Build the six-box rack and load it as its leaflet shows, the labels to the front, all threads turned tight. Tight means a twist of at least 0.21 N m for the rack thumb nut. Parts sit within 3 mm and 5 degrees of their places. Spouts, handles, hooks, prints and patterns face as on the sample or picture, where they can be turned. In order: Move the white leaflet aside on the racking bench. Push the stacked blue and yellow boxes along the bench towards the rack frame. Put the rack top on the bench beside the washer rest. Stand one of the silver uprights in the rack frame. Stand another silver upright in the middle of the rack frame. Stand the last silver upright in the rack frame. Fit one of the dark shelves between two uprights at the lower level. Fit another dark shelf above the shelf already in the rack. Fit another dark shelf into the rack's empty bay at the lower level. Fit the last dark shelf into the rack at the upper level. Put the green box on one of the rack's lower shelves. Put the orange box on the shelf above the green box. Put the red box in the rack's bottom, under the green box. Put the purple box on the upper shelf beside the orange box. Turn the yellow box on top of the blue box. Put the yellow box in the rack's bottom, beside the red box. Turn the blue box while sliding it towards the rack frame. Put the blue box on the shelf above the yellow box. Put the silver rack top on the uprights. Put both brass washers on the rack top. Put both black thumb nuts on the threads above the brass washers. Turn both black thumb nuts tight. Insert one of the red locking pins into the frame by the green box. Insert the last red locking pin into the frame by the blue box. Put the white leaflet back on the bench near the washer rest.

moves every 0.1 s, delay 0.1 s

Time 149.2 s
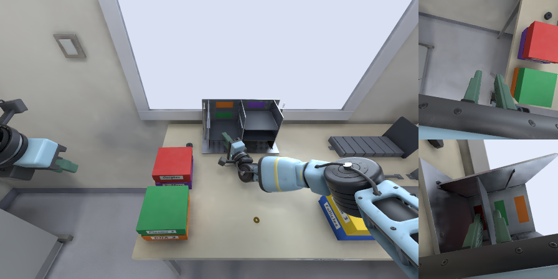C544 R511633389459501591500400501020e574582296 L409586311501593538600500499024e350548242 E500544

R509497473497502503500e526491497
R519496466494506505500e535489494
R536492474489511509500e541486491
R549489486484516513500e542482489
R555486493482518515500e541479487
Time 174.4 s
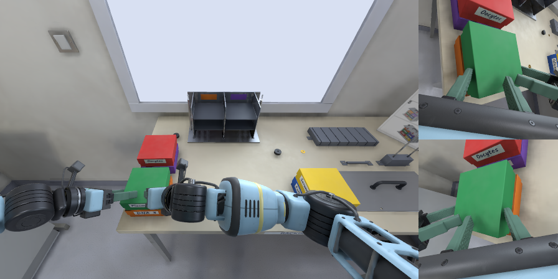C543 R453625317443568547582546534056e560600287 L432625316555567549583454469057e350559240 E500544

R497481499 L514481499
R507473499 L523475500
R519473498e522489506 L535474499
R529473499501498503500e531488505 L546473500501503497500
R535472502e537487502 L552472503
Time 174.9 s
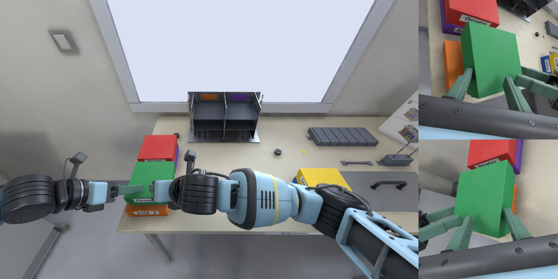C544 R463614317443568547582546533057e569595289 L442613316555568549583454469057e351559245 E500544

R537476508501498503500e540487499 L553476509501504497500e518509545
R535481517e540486496 L552481517
R530491527501498503500e535488495 L547491528
R524498536e527489495 L541499537502503497500
R518505541e519492496 L535506541
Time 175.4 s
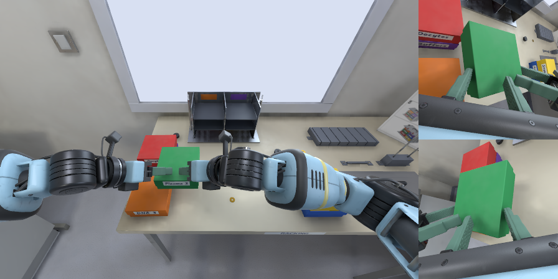C544 R484608328444567548583545533057e588588288 L463607328555567549583455468057e363564269 E500544

R515507543e513493498 L532507543
R514508543e508494499 L531509543
R513508543501498503500e504494501 L531509543501503497500
R513508543e501494502 L531509544
R512509543e498495504 L530510543
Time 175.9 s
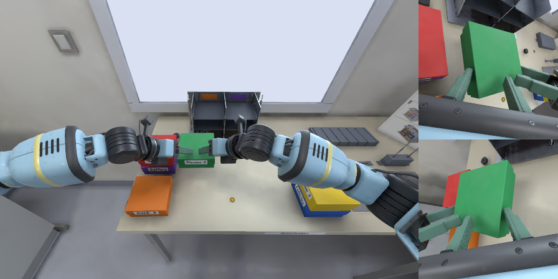C544 R496614353444567549583545533057e593584287 L475613352556567549583454467057e380568285 E500544

R511507541501498504500e495495505 L529508541501503498500
R509506536 L527507536501503498500
R505504528 L524504527
R500502519 L519503518
R495499509 L514500509
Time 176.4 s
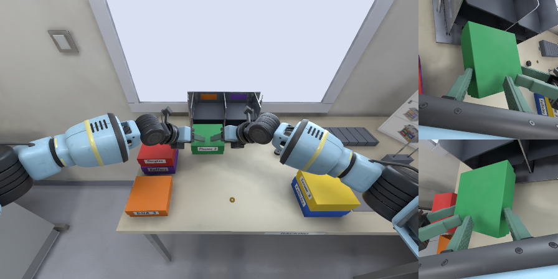C544 R505618371444567549583546533057e591582290 L484618370556567549583455467057e395569294 E500544

hold
hold
hold
R489496504 L509497504
R488495511500499503500 L508496511500504497500
R489495515 L508496515
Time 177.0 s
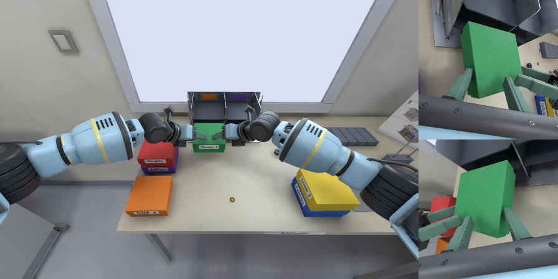C543 R505618374444566549583545533057e589581291 L484618374556566549583455466057e397569296 E500544

R489496516 L509497516500503498500
R490496520 L510497520
R490496525 L510497524
R490497527 L509498526
R489496527 L509498526
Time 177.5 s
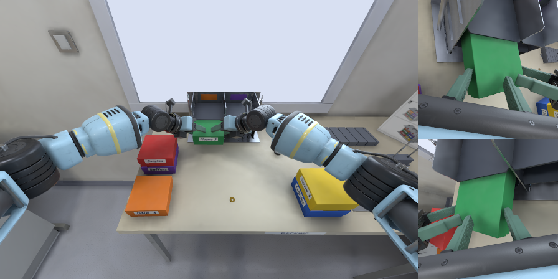C544 R505618386444567550583546532056e579579296 L484618386557567548582454466057e407570299 E500544

R489496524 L510498523
R490496518 L510499517
R490497509 L510499508
hold
R489497498 L510498497
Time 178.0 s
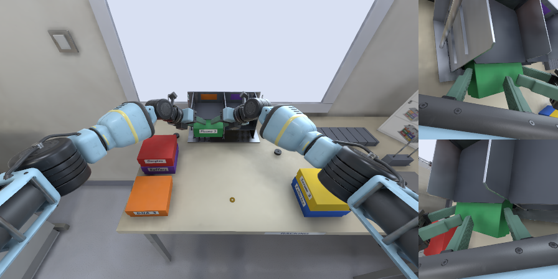C544 R505619396444567550583546532056e569577299 L484618396557566548582454466057e418572301 E500544

R490498497 L510499496
hold
hold
hold
R496498499500499501500 L504499498500501499500
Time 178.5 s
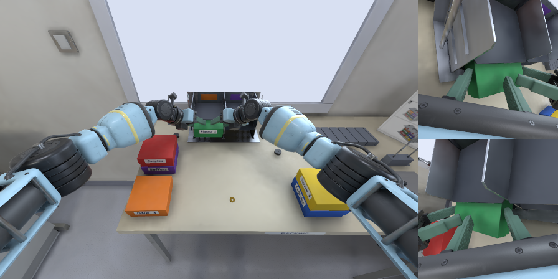C544 R506619396445567550583545532056e569577299 L484618396557566549582454465057e417572301 E500544

R502499499500500500500 L498499499500500500500
R506498499 L494498500
R509497498 L491497499
R507498491503498502500e521503495 L492498490502502498500e478500495
R504498482505496504500 L495497481505503496500
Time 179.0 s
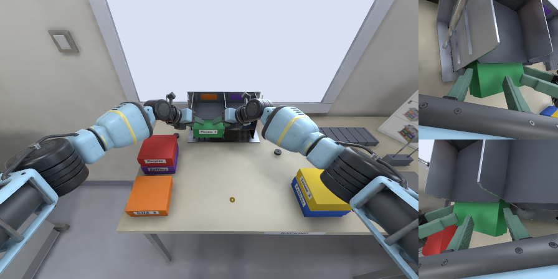C544 R508618395445566550583545532055e574578297 L481618395557566549582455465055e412572300 E500544

R504499473507495505500 L496497473507504495500
R503498470508495506500 L498497469508505494500
R497501472507495505500 L504501472507505495500
R490504478506496504500 L512504478505504496500
R485508487 L517507487503502498500e500504499
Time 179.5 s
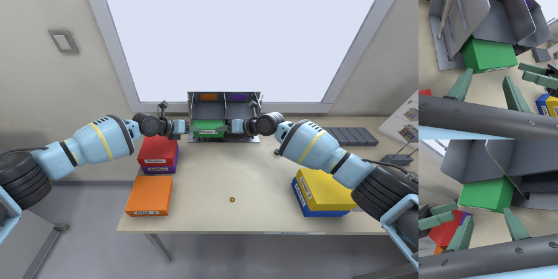C543 R508618381435555553576547545055e589586289 L481617381566554552575453454055e397576293 E500544

R484509495 L516508495e507502503
R488505499 L511504499e507501503
Le503501501
hold
R500500500
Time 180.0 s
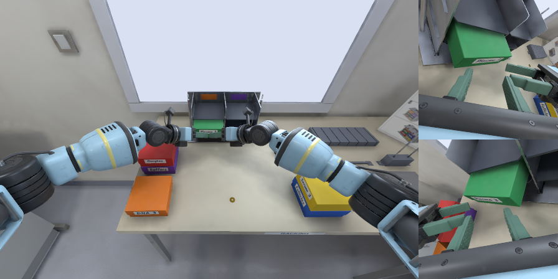C544 R503621378434553553575547547055e587587289 L486620378567553552574453452055e399577294 E500544

hold
hold
L499501501
hold
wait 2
R500500506500500501500 L499500506500500499500
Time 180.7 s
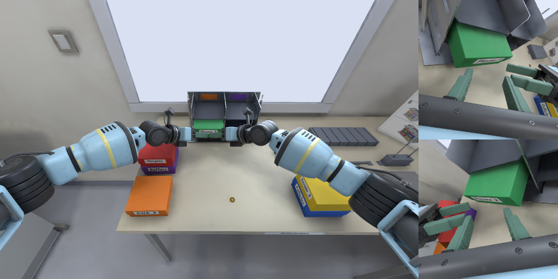C544 R503621378434553553575547547055e587587289 L486620379567553552574453452055e399577294 E500544

R501500513 L498501512
R500500515 L498501514
R500500514 L500500514
R500500514 L500499514
R501499514 L501500513
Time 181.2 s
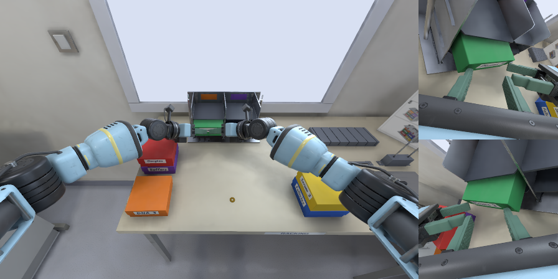C544 R503621386433552553575548547055e581587292 L486620386568552552574452452055e404579295 E500544

R500499513 L500500514
R500499514 L500500513
R500499514 L500500513
R500500512 L500500512
R500501507500500500500 L500500508
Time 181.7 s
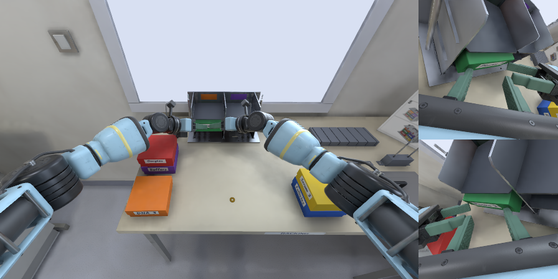C544 R503621393434553553575547546055e573585294 L486620393568552552573452452055e412580297 E500544

L500500503
hold
hold
hold
R501500503 L500500503499500500500
R501500506 L500500505
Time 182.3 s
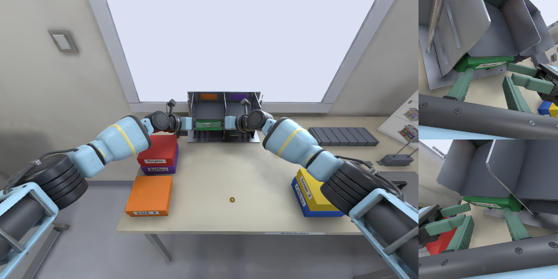C544 R503621394434552553575548546055e572585295 L486620394568552552574452452055e414580298 E500544

R500500507 L501500507
R499499506 L501500506
R500499504 L501500504
hold
L500500500
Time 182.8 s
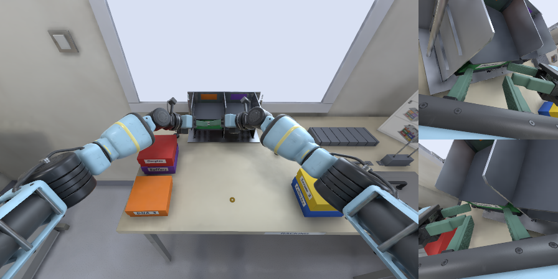C544 R503620396434552553575548546055e569584296 L486620396568552552573452452055e418580298 E500544

hold
R500500499 L499500498
R503499493 L497498490
R504497484e525502494 L494495479e466494494
R503496475e534501491 L492494466e454489490
R499496468499500500500 L492495456e452486487
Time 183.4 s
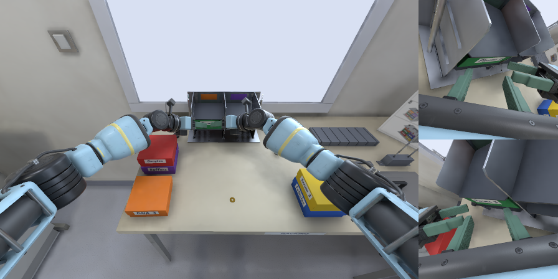C544 R504620392434552553575547546055e578584293 L484619390567552552574452452055e405577296 E500544

R490499464498500499500 L492498450499500500500
R482500465498500499500 L493500448
R478502465498500499500 L493501447498500501500
R478502465497501499500 L493501447498499501500
R477501466497501499500 L493499448498499500500
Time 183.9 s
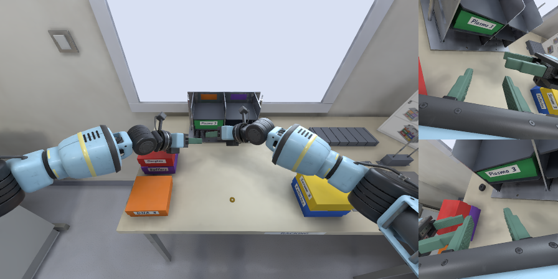C544 R497620373435555552576548545055e587586289 L480619363566555551575452454055e383576285 E500544

R477501466498501499500 L493500448498499500500e475510474
R477502465498500499500 L493500449498499501500
R477502466497500499500 L493501449
R477502466497501499500 L490501449498500501500
R477502466498501499500 L486501450498499501500
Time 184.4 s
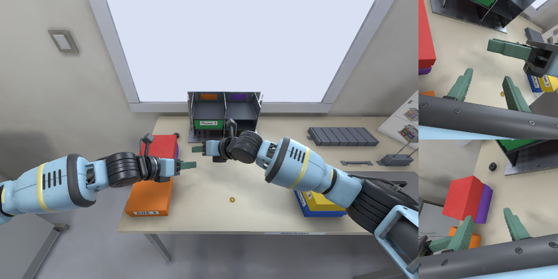C544 R484620354436559550577548542055e584593286 L476619334564557551576452457055e371581270 E500544

R476501465498500499500 L478502453498499501500e475494468
R477502465497500499500 L470503459497499501500e472485465
R477502465497501498500 L461503469496499501500e471476462
R477502466 L455504480496499501500e473470462
R476502466498500499500 L450505491497499502500e477467464
